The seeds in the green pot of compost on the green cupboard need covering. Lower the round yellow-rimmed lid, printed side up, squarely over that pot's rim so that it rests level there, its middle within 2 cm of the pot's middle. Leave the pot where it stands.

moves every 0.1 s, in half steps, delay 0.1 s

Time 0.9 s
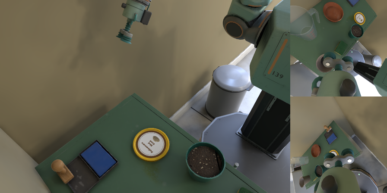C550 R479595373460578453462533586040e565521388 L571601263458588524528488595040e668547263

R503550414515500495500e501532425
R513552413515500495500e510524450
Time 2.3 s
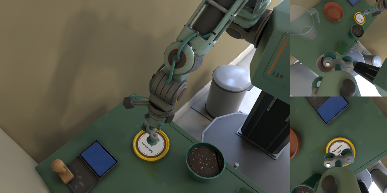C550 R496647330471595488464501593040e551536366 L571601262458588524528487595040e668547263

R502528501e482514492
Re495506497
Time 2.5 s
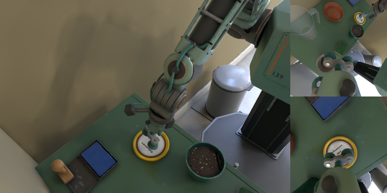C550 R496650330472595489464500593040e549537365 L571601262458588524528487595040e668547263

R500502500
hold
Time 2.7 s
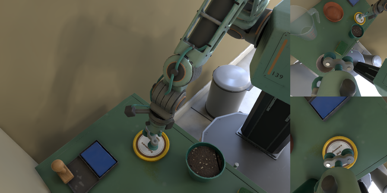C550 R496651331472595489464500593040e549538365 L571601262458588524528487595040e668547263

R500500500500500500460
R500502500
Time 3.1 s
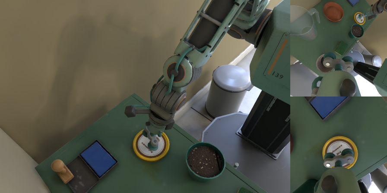C550 R496652330472595489464500593000e549539365 L571601263458588524528487595040e668547263

R500512500
R499512502
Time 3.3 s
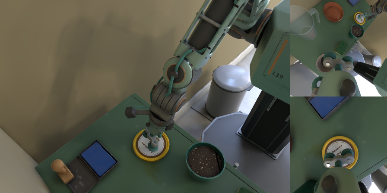C550 R496653330472595489464500593000e548539364 L571601262458588524528487595040e668547263

R499512502
R500510500
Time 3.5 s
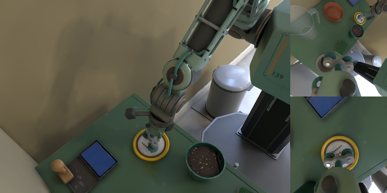C550 R496654331472595489464500593000e547540363 L571601262458588524528487595040e668547263

R500510500
R502512501
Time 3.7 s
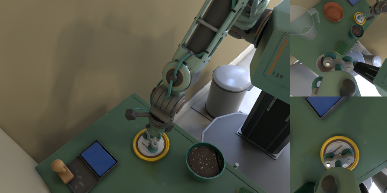C550 R496655330472595489464500593000e547541363 L571601262458588524528487595040e668547263

R502512501
R500512500
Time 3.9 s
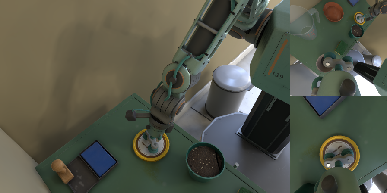C550 R496657331472595489464500593000e546542362 L571601262458588524528487595040e668547263

R500510500
R500512500
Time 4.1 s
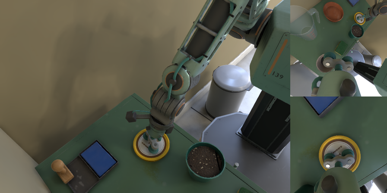C550 R496658331472595489464500593000e546542362 L571601262458588524528487595040e668547263

R500514500
R500498500
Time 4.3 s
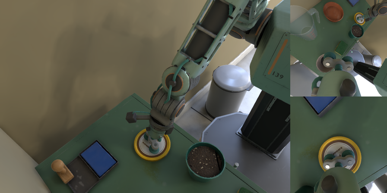C550 R496659330472595489464500593000e545543361 L571601263458588524528488595040e668547263

hold
hold
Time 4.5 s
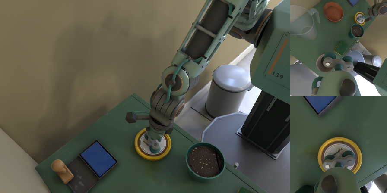C550 R496658331473596489464500593000e546542362 L572601263458588524528487595040e668547263

hold
hold
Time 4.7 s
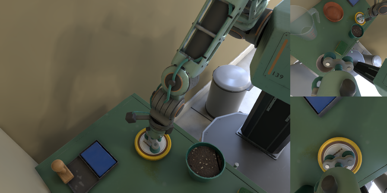C550 R496658330473596489464500593000e546543362 L571601262458588524528487595040e668547263

hold
R500480500499500502500
R500458500500498500500
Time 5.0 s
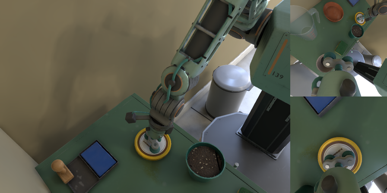C550 R496658331473596489464500593000e546542362 L571601262458588524528487595040e668547263

R503430499500494500500
R509408496501488498500
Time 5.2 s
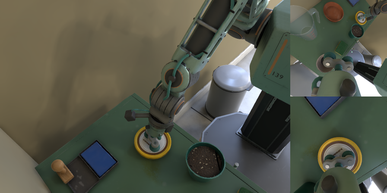C550 R496652330474596490463500593000e549538366 L571601262458588524528487595040e668547263

R528404484501484498500
R547416469501484498500
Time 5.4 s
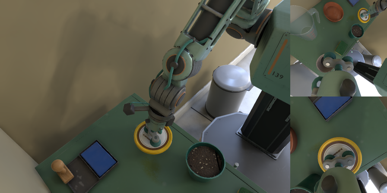C550 R498641330476596489458500591000e554533370 L571601263458588524528487595040e668547263

R568444458501484498500e554476519
R583468448501482498500e534482517
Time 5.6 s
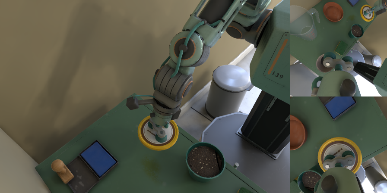C550 R502635327477597488454500589000e557531372 L571601263458588524528488595040e668547263

R587488444501482498500e515490511
R586502446499484497500e506498501
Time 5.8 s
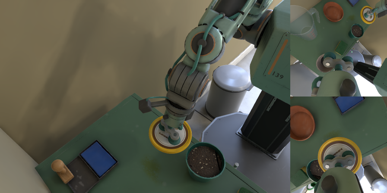C550 R513631320480597488447499585000e562528374 L572601262458588524528487595040e668547263

R582514450499486497500e499504495
R569522456498488499500e496510486
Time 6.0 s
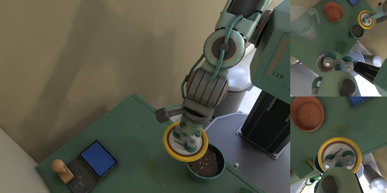C550 R522632315482598488442500582000e562529373 L571601263458588524528487595040e668547263

R546526471e490512485
R525526484e482510487
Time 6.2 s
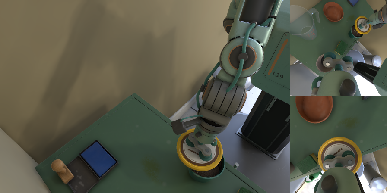C550 R529635310483598487439500579000e561530372 L572601262458588524528487595040e668547263

R510518494e486506492
R501506498
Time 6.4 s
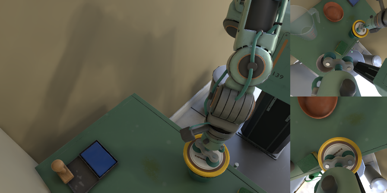C550 R531637309483598487439500579000e559531371 L571601262458588524528487595040e668547263

hold
R500498500498500503500
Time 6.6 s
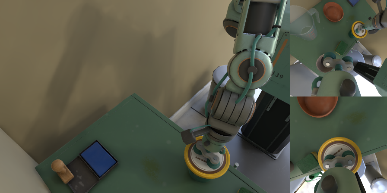C550 R531638309483598487439500579000e558531371 L571601263458588524528487595040e668547263

R500500500
R500506500
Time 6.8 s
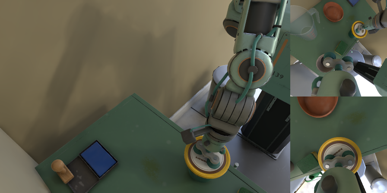C550 R531637309483598487439500579000e559531370 L571601262458588524528487595040e668547263

R498510499
R498512499
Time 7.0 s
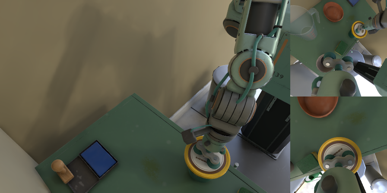C550 R531638309483598487439500579000e559532370 L571601263458588524528487595040e668547263

R500510500
R500510500
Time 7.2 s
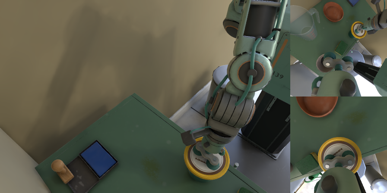C550 R531640309483598487439500579000e558532369 L571601262458588524528487595040e668547263

R500512500
R500512500
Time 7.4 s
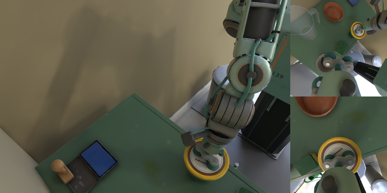C550 R531640309483598487439500579000e558532369 L571601262458588524528487595040e668547263

R500512500
R499512502
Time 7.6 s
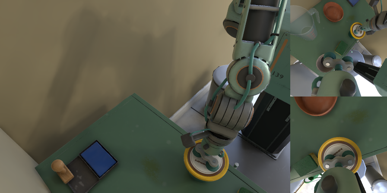C550 R531642309483598487439500579000e558533368 L571601262458588524528487595040e668547263

R499510502
R500500500
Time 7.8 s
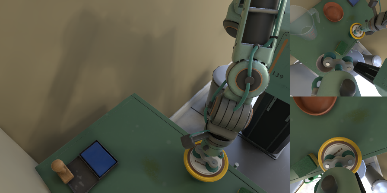C550 R531643309483598487439500579000e558533367 L572601263458588524528488595040e668547263

hold
R498500499
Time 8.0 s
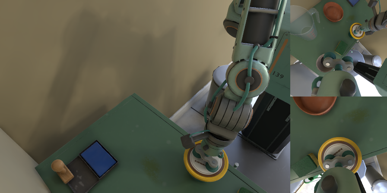C550 R531643309483598487439500579000e558533367 L571601263458588524528487595040e668547263

hold
hold
hold
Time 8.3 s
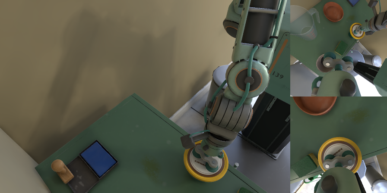C550 R531643309483598487439500579000e558533367 L571601263458588524528487595040e668547263

R500500500500500500530
hold
hold
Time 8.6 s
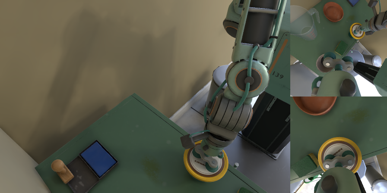C550 R531643309483598487439500579000e557533367 L571601263458588524528487595040e668547263

hold
hold
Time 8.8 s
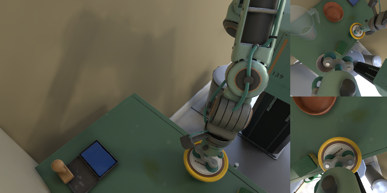C550 R531642309483598487439500579040e558533368 L571601263458588524528488595040e668547263

hold
R498500499
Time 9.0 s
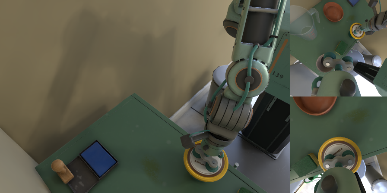C550 R531642309483598487439500579040e558533368 L571601263458588524528487595040e668547263

R500492500
R501480503499500502500
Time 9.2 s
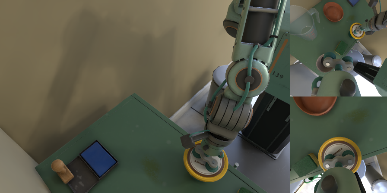C550 R531642309483598487439500579040e558533368 L571601263458588524528487595040e668547263

R502456508498500503500
R507430516495500504500
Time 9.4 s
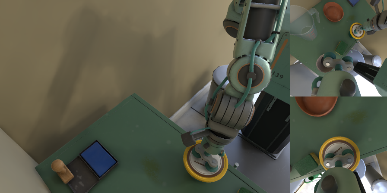C550 R531639309482597487439500579040e559532369 L571601262458588524528487595040e668547263

R513420526494500506500
R515422534493500508500
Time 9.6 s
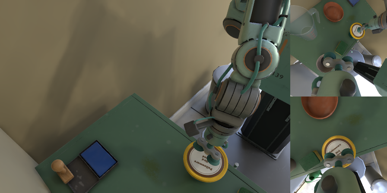C550 R532631311480597484439500579040e562529374 L571601262458588524528487595040e668547263

R516428541495500509500e534464574
R518434545495500509500e516468581
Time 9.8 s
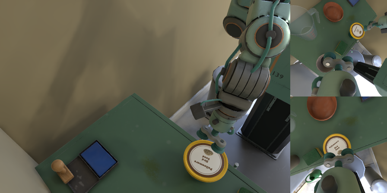C550 R534621316476595482439500579040e568522386 L572601262458588524528487595040e668547263

R515448538494500506500e485478574
R511464529e462488559
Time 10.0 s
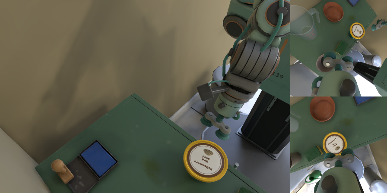C550 R536616320474594480439500579040e568520390 L572601262458588524528487595040e668547263

R504482516499500502500e469496531
Re488500509
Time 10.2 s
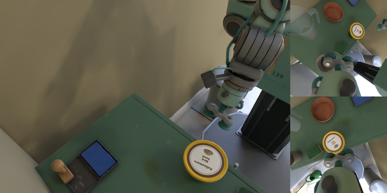C550 R537613323473594478439501579040e563519398 L571601263458588524528488595040e668547263

hold
hold
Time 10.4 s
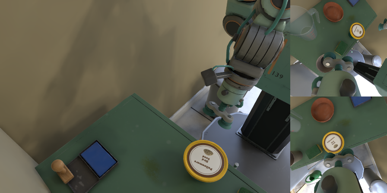C550 R537613323473594479439500579040e563519399 L571601262458588524528487595040e668547263

hold
hold
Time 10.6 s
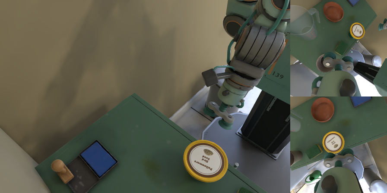C550 R537613323473594479439500579040e563519398 L571601262458588524528487595040e668547263

hold
hold
hold
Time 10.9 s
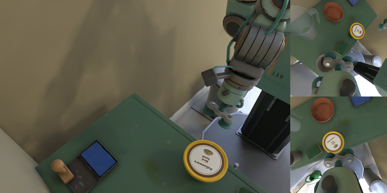C550 R537613323473594479439500579040e563519398 L571601263458588524528487595040e668547263

hold
hold
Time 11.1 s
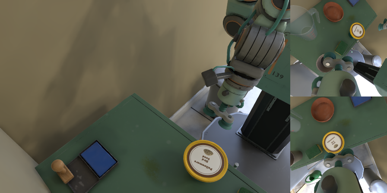C550 R537613323473594479439500579040e563519398 L571601262458588524528487595040e668547263

hold
hold
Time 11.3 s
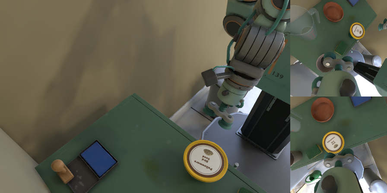C550 R537613323473594479439500579040e563519398 L571601263458588524528487595040e668547263

hold
hold
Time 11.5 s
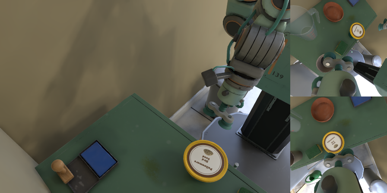C550 R537613323473594479439500579040e563519398 L571601262458588524528487595040e668547263

hold
hold
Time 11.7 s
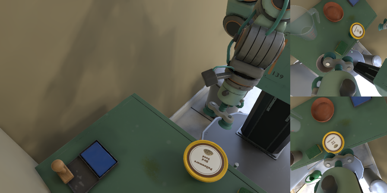C550 R537613323473594479439500579040e563519398 L571601262458588524528487595040e668547263

done
